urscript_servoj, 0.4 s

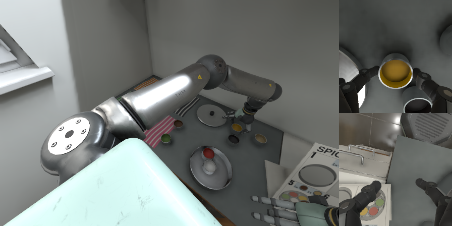R joints 120 50 -119 141 -72 7 62, 364 -221 895, 1 0 -100, -42 91 0, 61, tips 0 -35 145, 23 103 129, 0 44 147, -23 103 128. L joints 100 -2 -130 52 -58 28 -140, 682 44 818, 7 -2 -100, -35 -94 0, 53, tips 0 37 145, 23 -103 129, 0 -34 146, -23 -95 136. Torso joints 663. Base. Head 45 48. Camera 111 54 1388, 47 47 -74, 71 -71 0
servoj([2.1002, 0.8713, -2.0839, 2.4547, -1.2527, 0.1240, 1.0854]) # right
rq_move(131) # right
set_thumb([0.000, -0.035, 0.145]) # right
set_index([0.023, 0.103, 0.129]) # right
set_middle([0.000, 0.044, 0.147]) # right
set_ring([-0.023, 0.103, 0.128]) # right
servoj([1.7377, -0.0400, -2.2673, 0.9138, -1.0104, 0.4932, -2.4349]) # left
rq_move(147) # left
set_thumb([0.000, 0.037, 0.145]) # left
set_index([0.023, -0.103, 0.129]) # left
set_middle([0.000, -0.034, 0.146]) # left
set_ring([-0.023, -0.095, 0.136]) # left
set_torso([0.663])
set_base([0.000, 0.000, 0.0000])
set_head([0.7858, 0.8361])

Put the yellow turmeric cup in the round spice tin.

set_ring([-0.023, 0.103, 0.129]) # right
servoj([1.7810, -0.0254, -2.2515, 0.9509, -1.0340, 0.5031, -2.4301]) # left
rq_move(176) # left
set_thumb([0.000, 0.023, 0.143]) # left
set_middle([0.000, -0.013, 0.141]) # left
